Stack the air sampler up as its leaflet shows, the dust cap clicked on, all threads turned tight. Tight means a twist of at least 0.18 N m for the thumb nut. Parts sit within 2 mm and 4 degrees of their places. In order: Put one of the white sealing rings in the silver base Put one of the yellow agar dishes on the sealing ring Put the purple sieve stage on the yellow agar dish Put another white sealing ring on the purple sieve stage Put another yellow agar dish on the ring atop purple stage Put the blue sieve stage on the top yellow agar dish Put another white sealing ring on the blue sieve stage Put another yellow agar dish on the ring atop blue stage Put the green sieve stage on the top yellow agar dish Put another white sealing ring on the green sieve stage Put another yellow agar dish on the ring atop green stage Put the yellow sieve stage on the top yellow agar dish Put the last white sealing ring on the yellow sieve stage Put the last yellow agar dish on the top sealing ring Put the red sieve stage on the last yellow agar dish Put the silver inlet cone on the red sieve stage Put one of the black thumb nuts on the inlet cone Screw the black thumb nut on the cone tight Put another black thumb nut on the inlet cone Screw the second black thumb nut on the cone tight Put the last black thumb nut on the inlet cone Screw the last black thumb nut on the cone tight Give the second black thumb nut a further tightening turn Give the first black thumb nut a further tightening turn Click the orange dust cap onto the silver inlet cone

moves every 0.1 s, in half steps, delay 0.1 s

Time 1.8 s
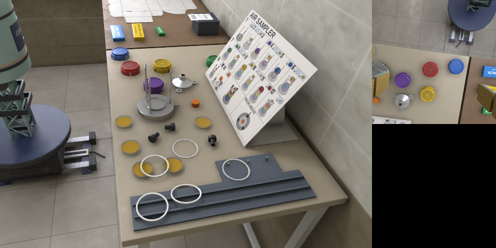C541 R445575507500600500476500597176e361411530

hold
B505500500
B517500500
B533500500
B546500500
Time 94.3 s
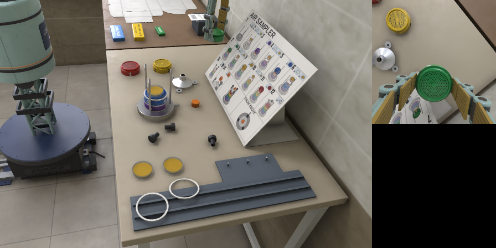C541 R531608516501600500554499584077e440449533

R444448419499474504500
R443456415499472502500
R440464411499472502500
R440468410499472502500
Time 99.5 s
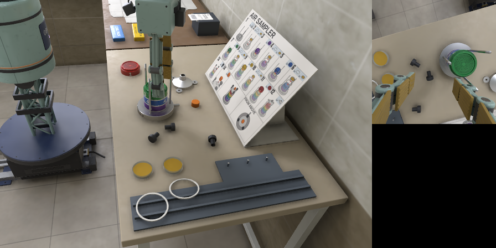C541 R490610421505600500521498598085e415450479

R536540389490562488500
R533540388490560488500
R534540390488560489500
R534542390487562491500
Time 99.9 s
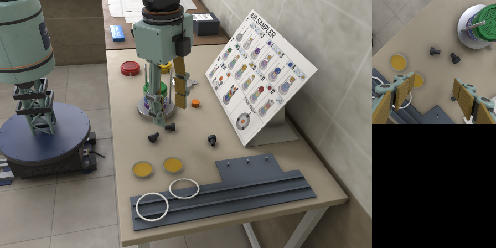C541 R498619396510599493564499577085e420466465

R534542392487562491500
R532542390485560492500
R529550395486556494500
R528556410486548496500
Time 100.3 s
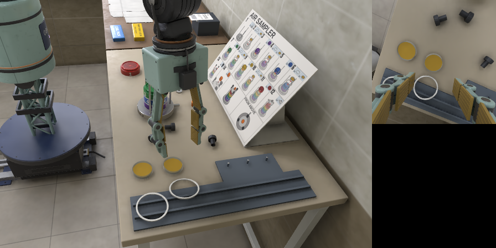C541 R504626377509598484588500547085e424478459

R518558440489532497500
R508552471491514497500
R502530491493504496500
R501514498
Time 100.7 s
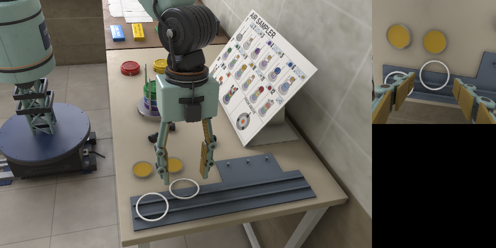C541 R508637364505597477597500525085e430494453

hold
hold
R500516500
R499528498
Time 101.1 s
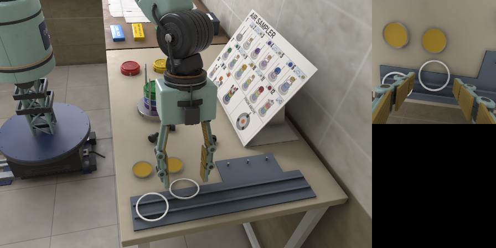C541 R508638364506597476597500525085e430494453

R499534498
R499528498
R500518500
R502514499
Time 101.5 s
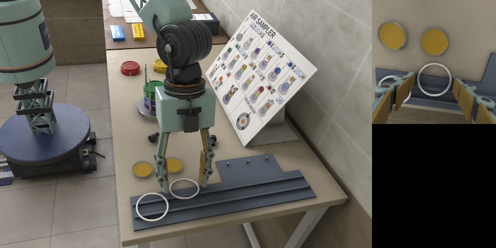C541 R508644364506597476597500525085e431498452

R500508500
R500506500
hold
hold
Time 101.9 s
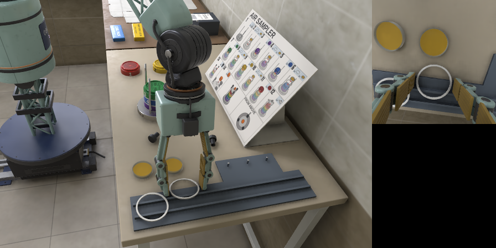C541 R508646364506597476597500525085e431499452

R500500500500500500488
R500500500
hold
hold
hold
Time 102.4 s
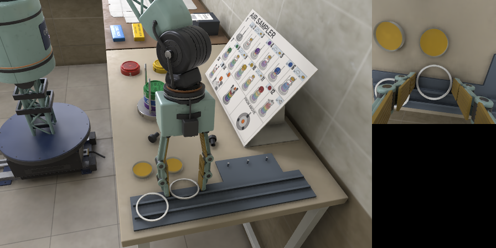C541 R508646364506597476597500525077e431499452

hold
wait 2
R500478500
R499456504500498500500
R494428521502490501500
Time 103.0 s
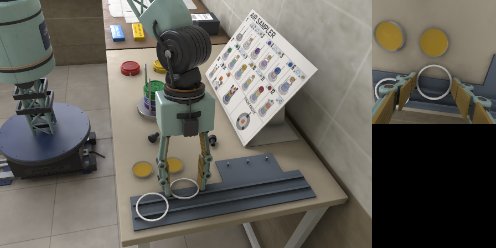C541 R508643363507597475597500525077e430496453

R487420541505478503500
R478424567507464504500
R474438587510452505500
R470454597511448507500
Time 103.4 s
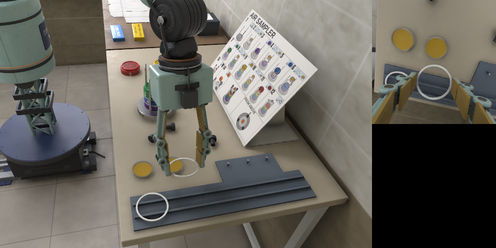C541 R505628374510597478590500543077e424477460

R469454599511446507500
R469454599511446509500
R469454599511446509500
R469454599512446511500
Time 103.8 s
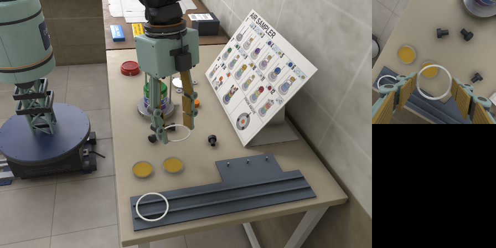C541 R499618394513598486568501574077e418461469

R469452599512446511500
R471452598510446512500
R469454599508444512500
R469454599506444513500
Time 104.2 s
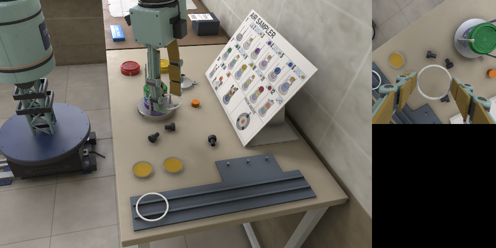C541 R493610411511599494540501592077e414451476

R468454597506446513500
R468460597506446513500
R470474597503448511500
R477516582503456511500
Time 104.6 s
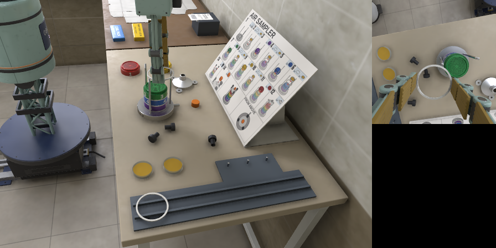C541 R486600434505600499497502600077e409438491

R481556562503466510500
R491592532504480505500
R494600516502490501500
R499582504
